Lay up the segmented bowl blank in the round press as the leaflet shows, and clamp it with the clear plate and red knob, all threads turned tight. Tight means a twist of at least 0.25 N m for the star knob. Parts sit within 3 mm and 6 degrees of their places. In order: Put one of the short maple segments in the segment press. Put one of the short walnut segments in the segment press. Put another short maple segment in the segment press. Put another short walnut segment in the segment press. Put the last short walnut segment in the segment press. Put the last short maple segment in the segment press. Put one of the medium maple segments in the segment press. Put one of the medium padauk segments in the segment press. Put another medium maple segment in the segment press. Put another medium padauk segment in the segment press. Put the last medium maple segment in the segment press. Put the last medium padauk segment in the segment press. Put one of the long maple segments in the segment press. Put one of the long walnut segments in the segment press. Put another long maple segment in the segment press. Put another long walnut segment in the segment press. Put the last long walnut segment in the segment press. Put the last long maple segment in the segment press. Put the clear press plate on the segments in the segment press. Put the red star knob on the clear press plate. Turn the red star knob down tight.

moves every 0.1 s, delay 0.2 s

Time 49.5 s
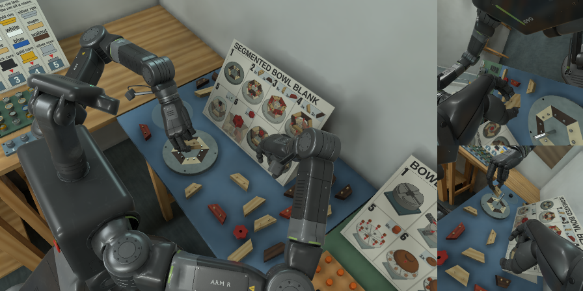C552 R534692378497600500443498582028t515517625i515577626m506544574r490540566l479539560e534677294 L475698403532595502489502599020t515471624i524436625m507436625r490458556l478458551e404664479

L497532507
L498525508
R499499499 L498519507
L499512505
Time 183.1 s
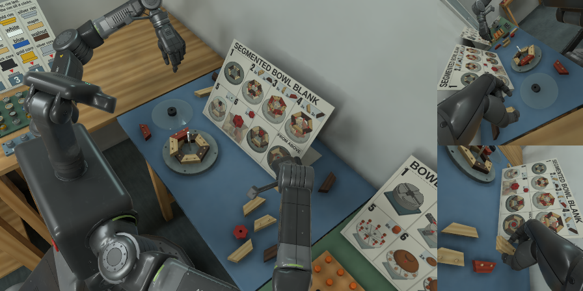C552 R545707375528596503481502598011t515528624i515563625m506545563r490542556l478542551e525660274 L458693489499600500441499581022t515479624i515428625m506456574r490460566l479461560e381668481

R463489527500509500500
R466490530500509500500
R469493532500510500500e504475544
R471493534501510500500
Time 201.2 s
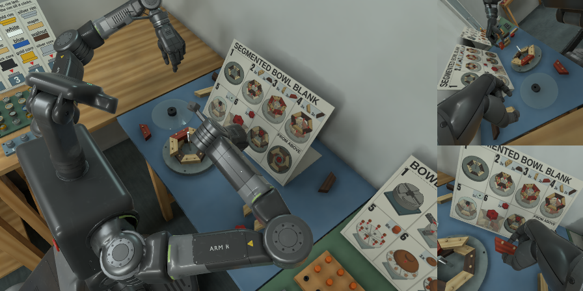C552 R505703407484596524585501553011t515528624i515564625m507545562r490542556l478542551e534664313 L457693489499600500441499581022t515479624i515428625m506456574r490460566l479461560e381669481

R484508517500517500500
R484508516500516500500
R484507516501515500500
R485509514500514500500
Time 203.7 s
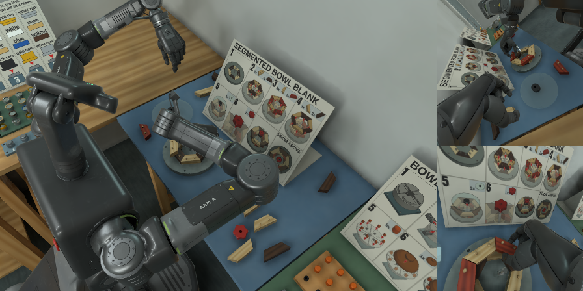C552 R489718421496596529599501510011t515529624i515564625m507545562r490543556l478542551e523667352 L457693489499600500441499581022t515479624i515428625m506456574r490460566l479461560e381669481

R500502499
R500502499
R500501499
R500501499
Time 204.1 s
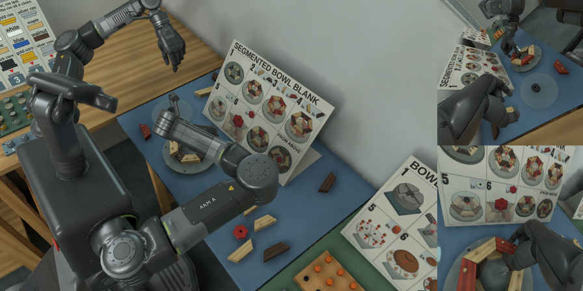C552 R489720421496596529599501510011t515529624i515564625m507545562r490543556l478542551e523667352 L457693489499600500441499581022t515479624i515428625m506456574r490460566l479461560e381669481

R500502499
hold
hold
hold
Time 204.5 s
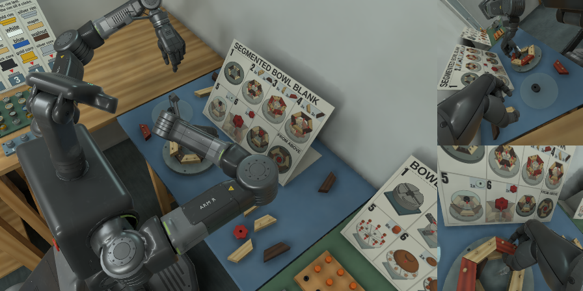C552 R489720422496595529599501510010t515529624i515564625m507545562r490543556l478542551e523668352 L457693489499600500441499581022t515479624i515428625m506456574r490460566l479461560e381669481

R500499499
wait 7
Rt501511497i502489497
Rt500503499i500497499
Rt500499500i500501500
Rt500499500i500501500
Rt500498500i500502500
Rt500498500i500502500
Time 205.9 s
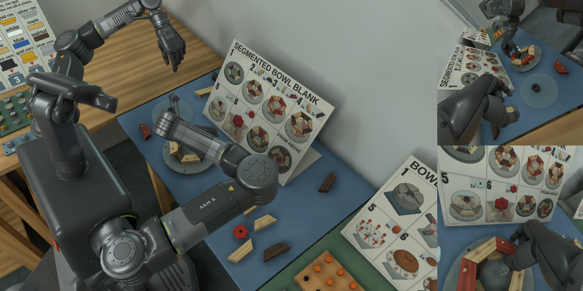C552 R489720422496596529599501510013t514527624i515566625m507545562r490543556l478542551e523668352 L457693489499600500441499581022t515479624i515428625m506456574r490460566l479461560e381669481

Rt500495500i500505500m500499502r500499502l500499501
Rt500497500m500499506l500498504
Rt501498500m500500507r500498506l501497504
Rm500500506r500499504l501499505
Rm500500506
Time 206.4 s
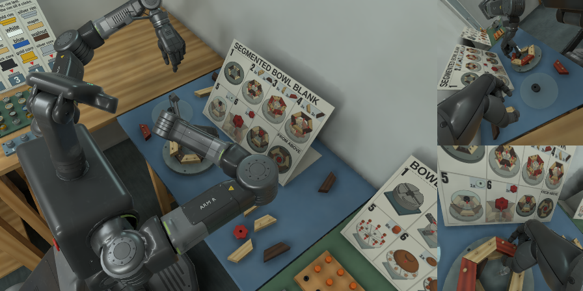C552 R489720422496596529599501510019t514523624i515570625m507544565r490542558l478541552e523668352 L457693489499600500441499581022t515479624i515428625m506456574r490460566l479461560e381669481

Rm500499504r500500502l500500503
Rm499500502r500500502
Rm499500501r500500502l500500502
Rr500500502
Rm500500501r500500502
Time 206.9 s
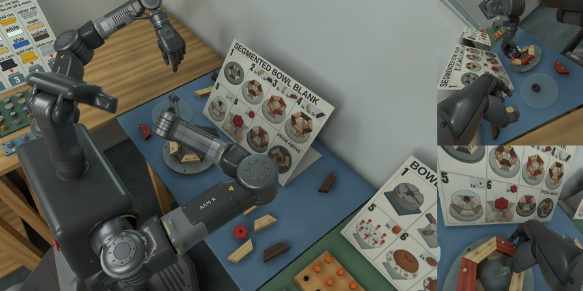C552 R489720422496596529599501510020t515523624i515571625m506543573r490541563l478539558e523668352 L457693489499600500441499581022t515479624i515428625m506456574r490460566l479461560e381669481

hold
R500499498
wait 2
R500498498t500499501i500501500
R500494498
R500488498t500499500
R502480498
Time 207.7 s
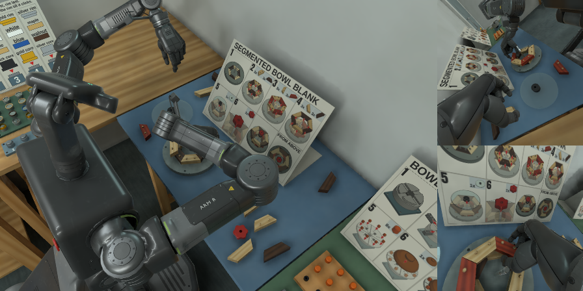C552 R489720421496596529599501510020t515522624i515572626m506543574r490541565l478539559e523668352 L457693489499600500441499581022t515479624i515428625m506456574r490460566l479461560e381669481

R505474498e499477494
R511467498499498500500e500467487
R516464496499496500500
R517474489498491500500
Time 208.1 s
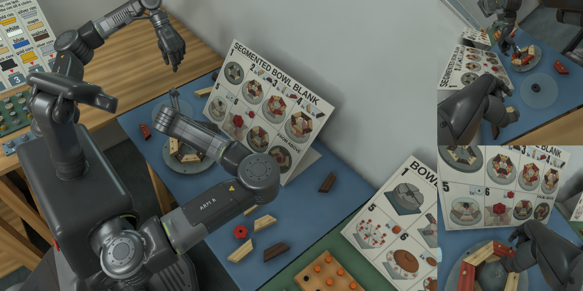C552 R489715421496596529599501510021t515521624i515573626m506543574r490541565l478539559e523663350 L457693489499600500441499581022t515479624i515428625m506456574r490460566l479461560e381669481

R516488483497487499500
R513497481496485499500
R512500481496484499500e510500470
R511501481496484498500
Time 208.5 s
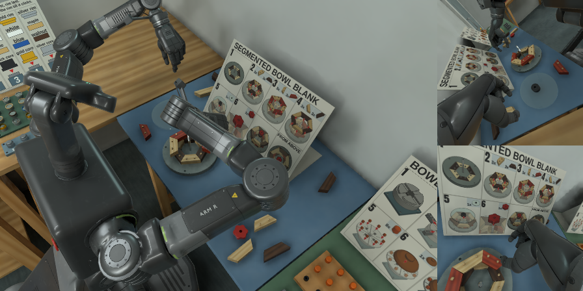C552 R496703418494596526598501519021t515521624i515573626m506543574r490541565l478539559e526656340 L457693489499600500441499581022t515479624i515428625m506456574r490460566l479461560e381669481

R510501481496484498500
R509500481496484498500e508509471
R509501480496485498500
R510501480496485498500
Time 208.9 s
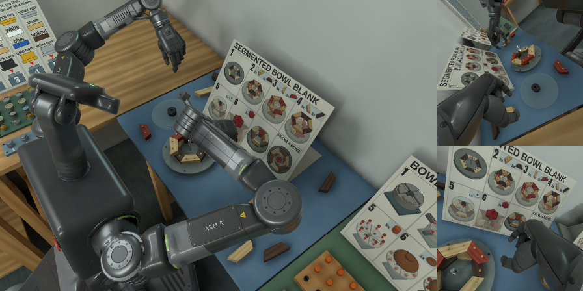C552 R501704411491598519591500541021t515521624i515573626m506543574r490541565l478539559e531656327 L458693489499600500441499581022t515479624i515428625m506456574r490460566l479461560e381670481

R510501480497485497500
R511502480497484497500
R511502479497484497500
R510501480497484497500
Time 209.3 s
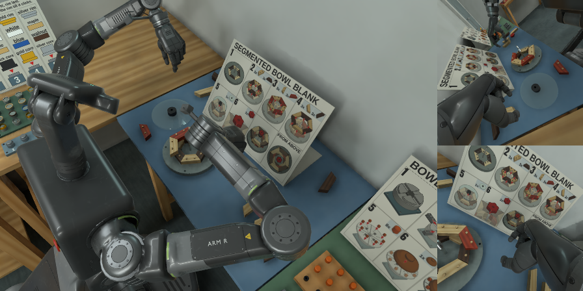C552 R505704403491599511580501560021t515521624i515573626m506543574r490541565l478539559e533660314 L457693489499600500441499581022t515479624i515428625m506456574r490460566l479461560e381670481

R510501480497484497500
R510501480497485497500
R510502480498485496500
R509502480498484496500
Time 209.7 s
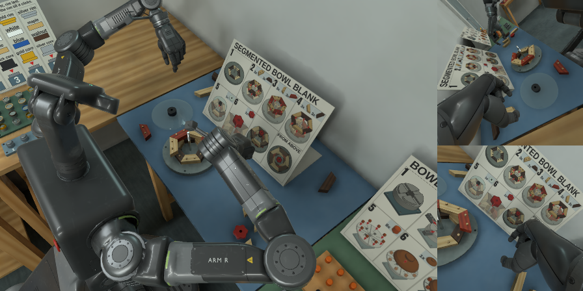C552 R510706394494600504561500579021t515521624i515573626m506543574r490541565l478539559e534663301 L457693489499600500441499581022t515479624i515428625m506456574r490460566l479461560e381670481

R509502480498484496500
R509501481498484496500
R509502481499484496500e492504473
R510501480499485496500
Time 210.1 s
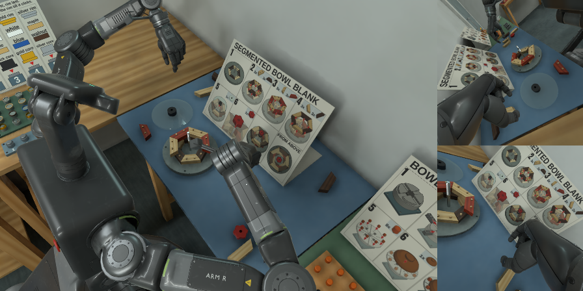C552 R515707386500600500542500591021t515521624i515573626m506543574r490541565l478539559e532666289 L457693489499600500441499581022t515479624i515428625m506456574r490460566l479461560e381670481

R510501480499485496500
R509501481499484496500
R509502481499484496500
R510502480500484495500
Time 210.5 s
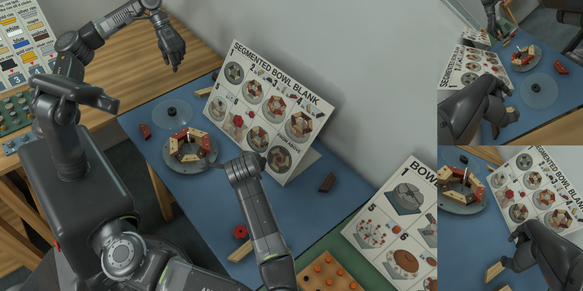C552 R519707378506600499521500598021t515521624i515573626m506543574r490541565l478539559e528668278 L458693489499600500441499581022t515479624i515428625m506456574r490460566l479461560e381670481

R509501480500484495500
R509501479500484495500
R509501480500484496500
R509502480501484496500
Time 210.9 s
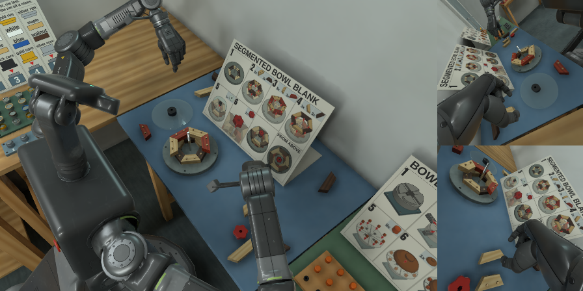C552 R523709371512599500500500600021t515521624i515573626m506543574r490541565l478539559e524671269 L458693489499600500441499581022t515479624i515428625m506456574r490460566l479461560e381670481

R509503480501484496500e488502483
R509503479501485496500
R509504481501486496500
R508512484501488496500
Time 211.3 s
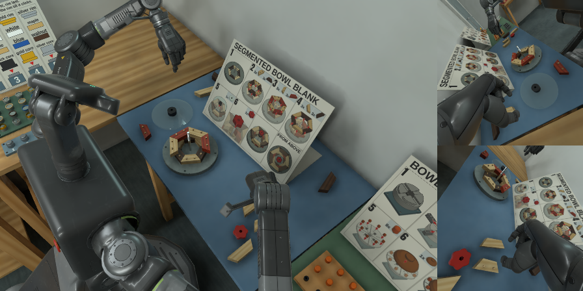C552 R527709363517598505477499597021t515521624i515573626m506543574r490541565l478539559e519673261 L458693489499600500441499581022t515479624i515428625m506456574r490460566l479461560e381670481

R506518487501490497500
R503521492500494499500
R502519496
R500515499
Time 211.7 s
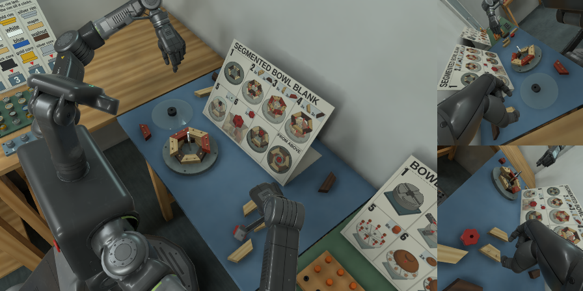C552 R532714356521597511458500591021t515521624i515573626m506543574r490541565l478539559e515675256 L458693488499600500441499581022t515479624i515428625m506456574r490460566l479461560e381670481

R499510499
R499505499
hold
hold
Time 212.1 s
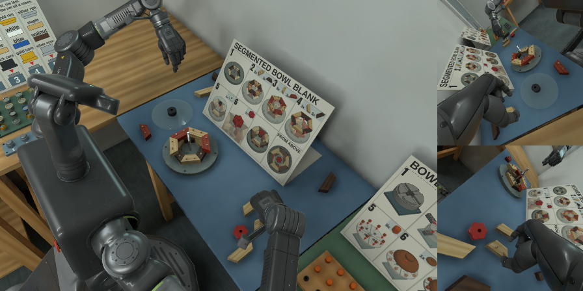C552 R532721355521597511456500590021t515521624i515573626m506543574r490541565l478539559e515676255 L458693489499600500441499581022t515479624i515428625m506456574r490460566l479461560e381670481

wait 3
R499498500
hold
R499499500
hold
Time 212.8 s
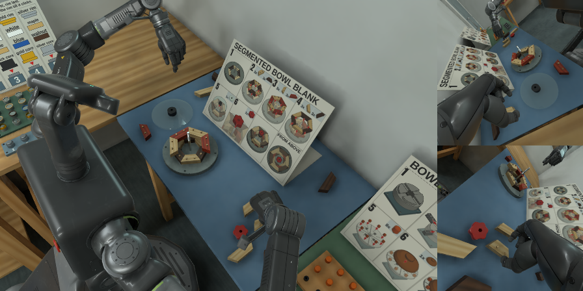C552 R532722355521597511456500590021t515521624i515573626m506543574r490541565l478539559e515677255 L458693488499600500441499581022t515479624i515428625m506456574r490460566l479461560e381670481

hold
R498502500
R498505500500499499500
R498509500
R499512500
R499512500
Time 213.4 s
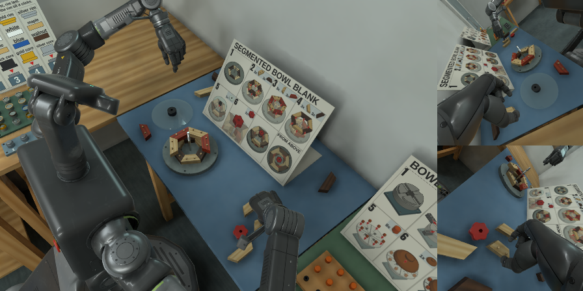C552 R532723355522597511456500590021t515521624i515573626m506543574r490541565l478539559e515677255 L458693489499600500441499581022t515479624i515428625m506456574r490460566l479461560e381670481

R500508500
R500505499
R499503499
hold
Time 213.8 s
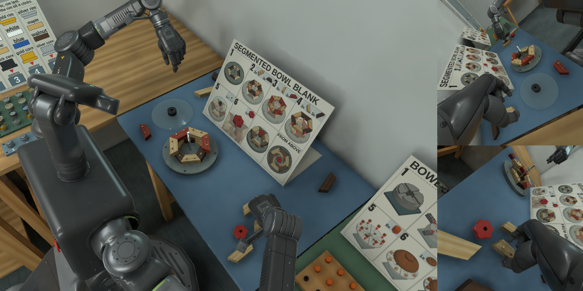C552 R532727356522597511455500589021t515521624i515573626m506543574r490541565l478539559e515678256 L458693489499600500441499581022t515479624i515428625m506456574r490460566l479461560e381670481

hold
hold
Rt500505500i500495500
hold
Ri500494500
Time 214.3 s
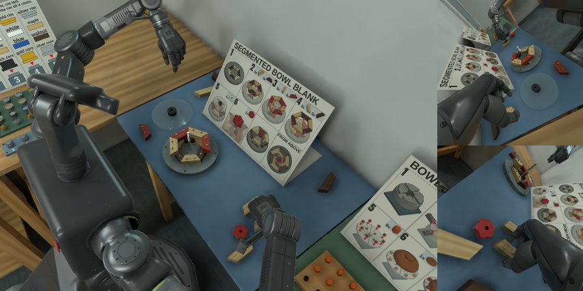C552 R532729355522597511455500589021t515521624i515573626m506543574r490541565l478539559e515678255 L458693489499600500441499581022t515479624i515428625m506456574r490460566l479461560e381670481

Rt500504500i500494500
Ri500494500
Rt500504500i500494500
Rt500503499i500495498
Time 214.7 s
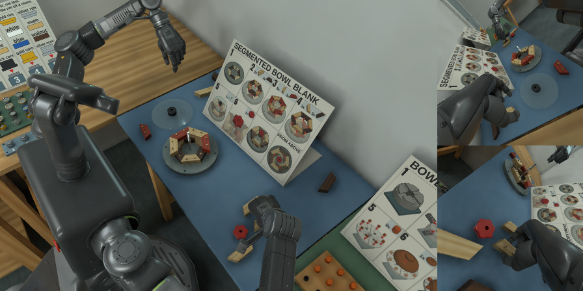C552 R532729355522597511455500589013t515527624i515566626m506543574r490541565l478539559e515678255 L458693488499600500441499581022t515479624i515428625m506456574r490460566l479461560e381670481

Rt501509498i502490497m500500498r500500498l501500498
Rt501515496i502485495m500500497r500500497
Rt501516495m500500497l501500497
Rt501517495i502485495m500500497r500500497
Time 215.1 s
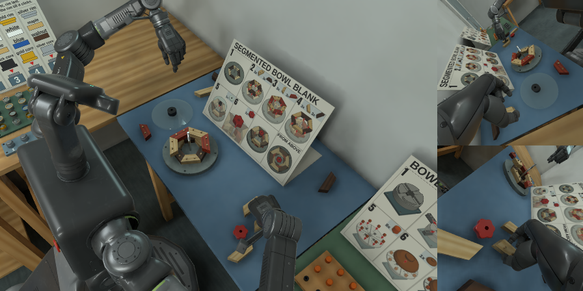C552 R532729355522597511455500589011t515527624i516563625m506543573r490541564l479540558e515678255 L458693489499600500441499581022t515479624i515428625m506456574r490460566l479461560e381670481

R499496499m500500497r500500497l500500498
R499490499m500500497l500500498
R499481500m500500497r500500497l500500498
R497472501
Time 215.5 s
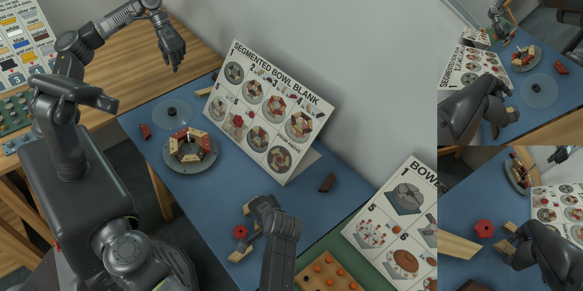C552 R532728355522597511455500589010t515528624i515563625m506544569r490540561l479540555e515678255 L458693489499600500441499581022t515479624i515428625m506456574r490460566l479461560e381670481

R491469507t502516496m500500497r500501497l500501498
R481473518500498500500e511491513
R475479528500497500500m500500497l500501498
R471484533500497500500
